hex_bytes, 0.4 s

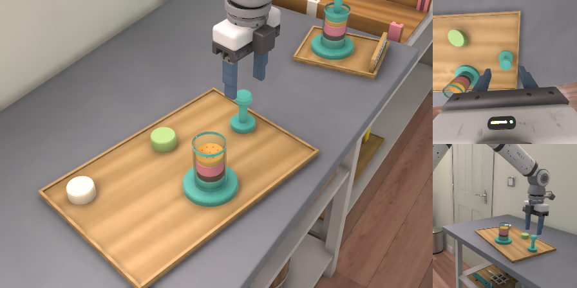R 40 564 785, -1 100 0, 68 0 73, 62. Camera 675, -1 67 74, 100 1 0

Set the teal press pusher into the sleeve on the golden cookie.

8118288268008008006FB
